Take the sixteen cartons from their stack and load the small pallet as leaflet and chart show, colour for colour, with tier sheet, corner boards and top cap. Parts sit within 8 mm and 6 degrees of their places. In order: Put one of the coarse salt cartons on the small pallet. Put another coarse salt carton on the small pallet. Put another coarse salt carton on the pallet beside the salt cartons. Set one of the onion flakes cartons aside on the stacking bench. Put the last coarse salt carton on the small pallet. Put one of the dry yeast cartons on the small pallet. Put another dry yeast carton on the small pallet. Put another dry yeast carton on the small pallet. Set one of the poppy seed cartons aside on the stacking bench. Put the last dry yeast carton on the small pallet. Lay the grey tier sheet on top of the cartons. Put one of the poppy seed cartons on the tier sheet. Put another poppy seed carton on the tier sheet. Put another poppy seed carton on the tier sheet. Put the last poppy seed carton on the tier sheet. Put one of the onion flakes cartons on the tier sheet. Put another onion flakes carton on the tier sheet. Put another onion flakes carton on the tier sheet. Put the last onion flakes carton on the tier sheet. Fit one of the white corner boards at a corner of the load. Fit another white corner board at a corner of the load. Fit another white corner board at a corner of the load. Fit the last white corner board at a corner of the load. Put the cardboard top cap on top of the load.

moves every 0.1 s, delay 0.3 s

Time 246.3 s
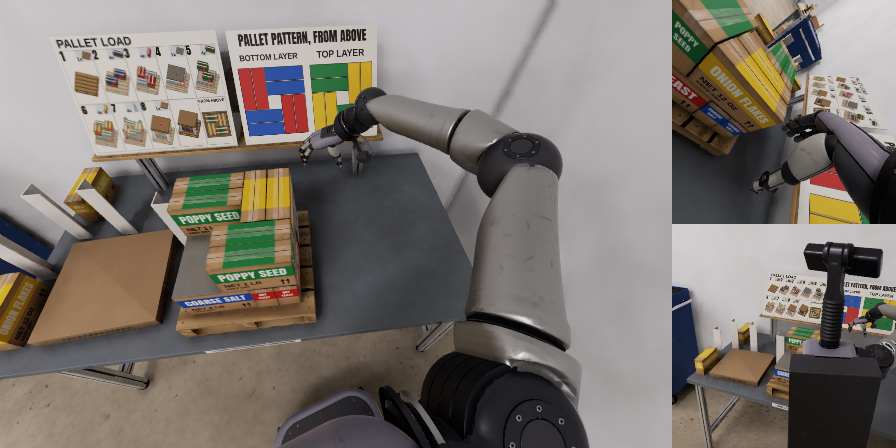C552 R493611389496598521401493512074t512496605i518582605m504583605r489583602e559557319 E477553

hold
B501501501
B505504503
B511507507
B518511510
R497500501 B524516514
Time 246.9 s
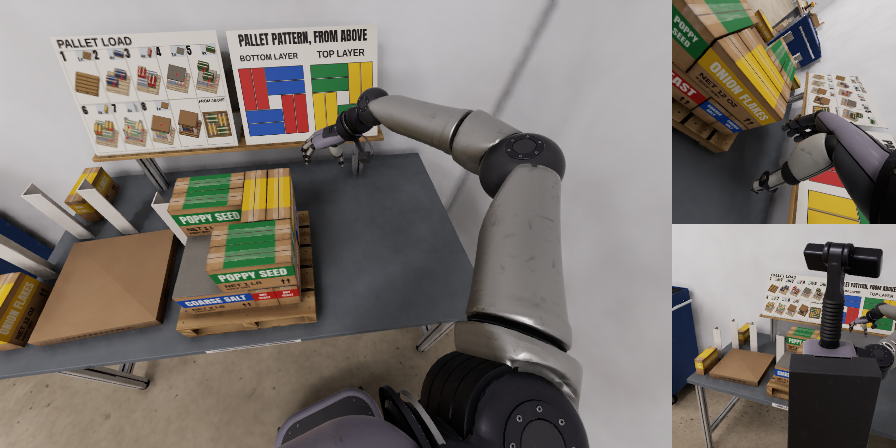C552 R493611389496598521401493512074t512496605i518582605m504583605r489583602e558557320 E477553

B529520517
B533523520
B538527523
B543530526
B547533528
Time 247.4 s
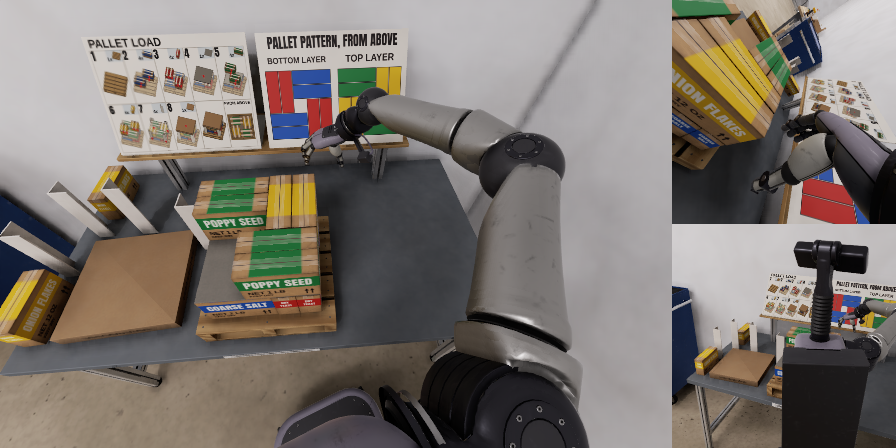C552 R493611389496598521401494512074t512496605i518582605m504583605r489583602e559557319 E477553

B550535531
B553537533
B555539534
B557541535
B558542536
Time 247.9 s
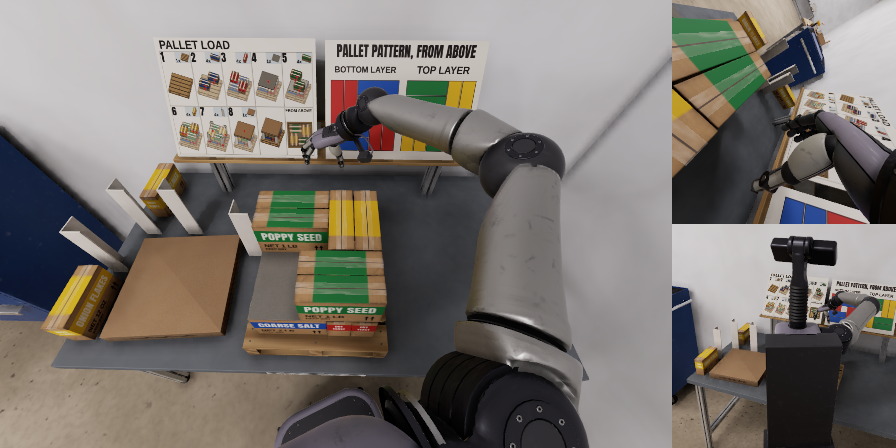C552 R493611389496598521401494512074t512496605i518582605m504583605r489583602e559557319 E477553

B559542536
B560542536
B559542536
B558542535
B556540534
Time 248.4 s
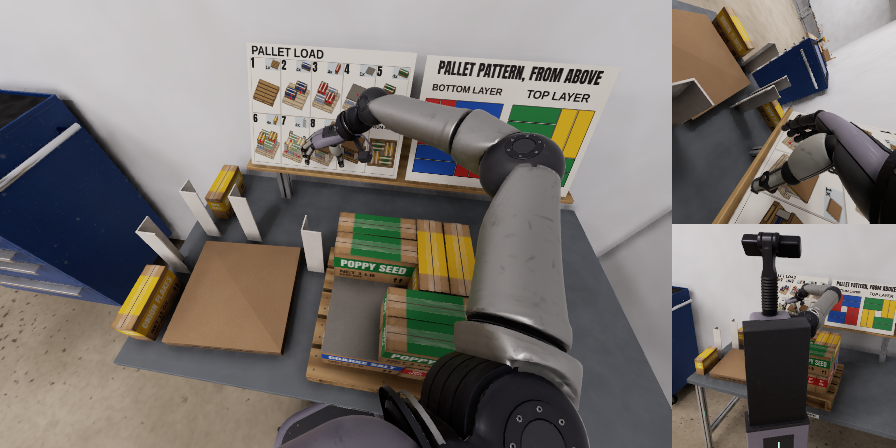C552 R493611389496598521401494512074t512496605i518582605m504583605r489583602e559557319 E477553

B554538533
B552537532
B549535530
B545531527
B540528525
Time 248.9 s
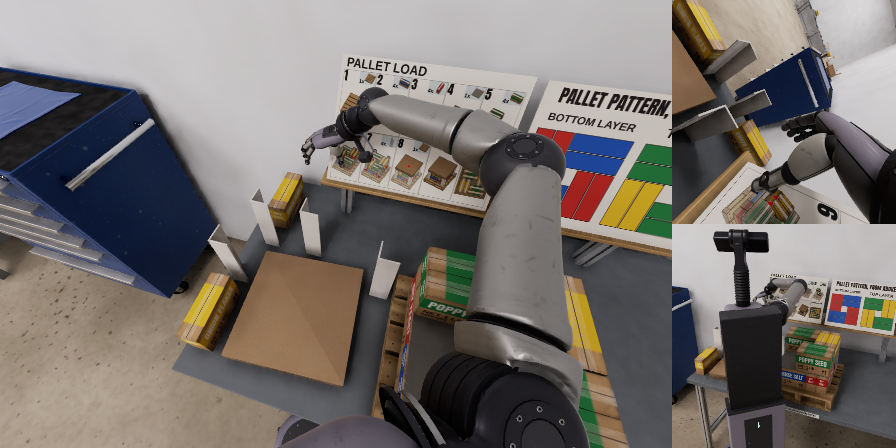C552 R493611389496598521401494512074t512496605i518582605m504583605r489583602e559557319 E477553

B536525522
B531521519
B526517515
B520514512
B514510509
